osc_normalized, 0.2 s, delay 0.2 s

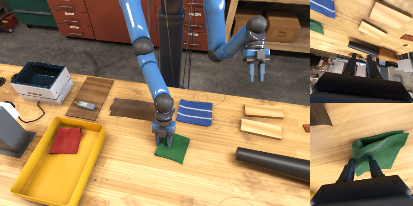R 702 58 898, 28 2 -96, 10 99 5, 42. L 461 423 1114, 70 12 -71, -17 98 0, 30. Camera 1181 131 1799, -61 -13 -78, -16 99 -4

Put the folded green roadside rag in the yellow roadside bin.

[0.006, 0.016, 0.000, 0.011, -0.003, 0.000, 0.32, 0.000, 0.000, 0.000, 0.000, 0.000, 0.000, 0.36]
